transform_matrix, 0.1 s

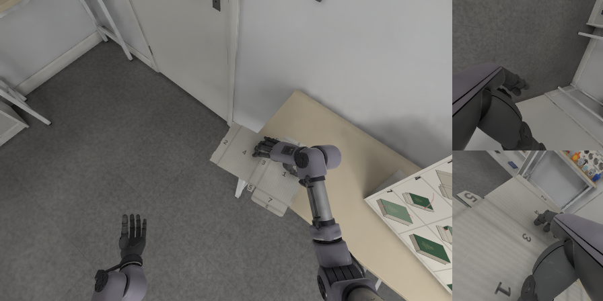R 441 -227 -5, 0 -1 -100, 62 78 0, 96, tips 16 -38 106, 29 132 105, 5 134 105, -19 133 101, -45 125 82. L 322 323 -12, 99 0 12, -11 -27 95, 96, tips 15 12 123, 26 -105 124, 5 -106 125, -16 -106 122, -40 -102 103. Base. Head -8 69. Camera 215 -8 792, 36 -5 -93, -14 -99 0
right matrix: -0.781 0.625 0.005 0.441 0.625 0.781 -0.008 -0.227 -0.009 -0.003 -1.000 -0.005; gripper: 0.096; thumb: 0.016 -0.038 0.106; index: 0.029 0.132 0.105; middle: 0.005 0.134 0.105; ring: -0.019 0.133 0.101; little: -0.045 0.125 0.082
left matrix: -0.032 -0.113 0.993 0.322 0.962 -0.275 0.000 0.323 0.273 0.955 0.117 -0.012; gripper: 0.096; thumb: 0.015 0.012 0.123; index: 0.026 -0.105 0.124; middle: 0.005 -0.106 0.125; ring: -0.016 -0.106 0.122; little: -0.040 -0.102 0.103
base: 0.000 0.000 0.000
head: -0.139 1.200

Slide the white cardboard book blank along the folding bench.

right matrix: -0.786 0.618 -0.015 0.446 0.618 0.786 -0.023 -0.208 -0.003 -0.027 -1.000 -0.010; thumb: 0.015 -0.038 0.106; index: 0.029 0.133 0.104; middle: 0.005 0.130 0.108
left matrix: -0.031 -0.111 0.993 0.322 0.962 -0.272 -0.001 0.324 0.270 0.956 0.115 -0.012
